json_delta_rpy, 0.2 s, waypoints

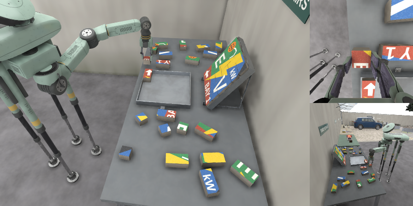R 427 618 80, 0 0 -100, 92 39 0, 51. Base. Camera 1130 -426 858, -37 60 -71, 86 51 -2

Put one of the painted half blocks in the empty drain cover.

{"arm": {"position": {"x": 9.5, "y": -14.1, "z": 28.0}, "rotation": {"roll": 0.1, "pitch": 0.0, "yaw": 0.0}, "grip": 0.34}}
